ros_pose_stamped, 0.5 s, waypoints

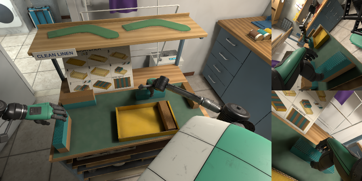R 649 -170 919, 8 0 -100, 99 -10 8, 39, tips 15 16 124, 21 70 125, 4 71 125, -12 70 122, -27 68 109. L 523 350 1022, 22 -18 -96, 8 98 -17, 64, tips 15 -7 125, 21 -86 125, 4 -86 125, -13 -87 122, -27 -89 109. Base. Camera 59 113 1643, 64 -21 -74, -30 -95 1
right_pose: {position: {x: 0.6488, y: -0.1701, z: 0.9195}, orientation: {x: 0.742, y: 0.669, z: 0.027, w: 0.028}}
right_gripper: {position: 0.0393}
right_thumb: {thumb_x: 0.0153, thumb_y: 0.0164, thumb_z: 0.1244}
right_index: {index_x: 0.0213, index_y: 0.0705, index_z: 0.1254}
right_middle: {middle_x: 0.0041, middle_y: 0.0709, middle_z: 0.1255}
right_ring: {ring_x: -0.0125, ring_y: 0.0695, ring_z: 0.1218}
right_little: {little_x: -0.0275, little_y: 0.0678, little_z: 0.1090}
left_pose: {position: {x: 0.5231, y: 0.3502, z: 1.0218}, orientation: {x: 0.032, y: 0.989, z: -0.087, w: 0.113}}
left_gripper: {position: 0.0639}
left_thumb: {thumb_x: 0.0147, thumb_y: -0.0073, thumb_z: 0.1247}
left_index: {index_x: 0.0209, index_y: -0.0860, index_z: 0.1254}
left_middle: {middle_x: 0.0041, middle_y: -0.0864, middle_z: 0.1255}
left_ring: {ring_x: -0.0126, ring_y: -0.0865, ring_z: 0.1219}
left_little: {little_x: -0.0273, little_y: -0.0886, little_z: 0.1089}
base: {forward: 0.0000, left: 0.0000, turn_left: 0.000}

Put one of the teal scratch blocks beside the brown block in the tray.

right_pose: {position: {x: 0.6132, y: -0.1647, z: 0.9790}, orientation: {x: 0.636, y: 0.770, z: -0.010, w: 0.034}}
right_gripper: {position: 0.0225}
right_thumb: {thumb_x: 0.0159, thumb_y: 0.0335, thumb_z: 0.1214}
right_index: {index_x: 0.0203, index_y: 0.0623, index_z: 0.1235}
right_middle: {middle_x: 0.0040, middle_y: 0.0664, middle_z: 0.1238}
right_ring: {ring_x: -0.0125, ring_y: 0.0683, ring_z: 0.1214}
right_little: {little_x: -0.0274, little_y: 0.0674, little_z: 0.1090}
left_thumb: {thumb_x: 0.0148, thumb_y: -0.0074, thumb_z: 0.1247}
left_index: {index_x: 0.0209, index_y: -0.0862, index_z: 0.1254}
left_middle: {middle_x: 0.0042, middle_y: -0.0860, middle_z: 0.1255}
left_ring: {ring_x: -0.0126, ring_y: -0.0867, ring_z: 0.1219}
left_little: {little_x: -0.0280, little_y: -0.0888, little_z: 0.1095}
